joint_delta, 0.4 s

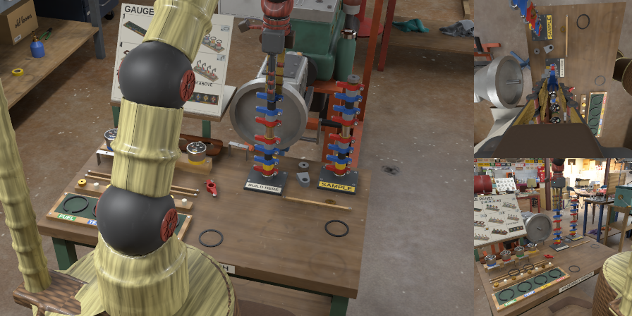R joints 0 25 20 74 0 62 82, 701 1 1077, 0 0 -100, -99 -15 0, 25. Torso joints 251. Camera -550 -412 1806, 75 31 -59, 39 -92 2

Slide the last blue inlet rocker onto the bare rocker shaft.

R500499503503500494499490
